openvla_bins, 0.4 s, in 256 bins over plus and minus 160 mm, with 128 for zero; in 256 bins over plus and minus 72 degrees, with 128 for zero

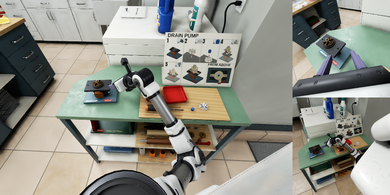R -150 -73 691, -62 -1 78, 65 -56 51, 58. Base. Head -24 48. Camera 590, 0 -67 -74

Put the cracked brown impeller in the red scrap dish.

65 111 128 128 114 113 135 128 128 128 128 128
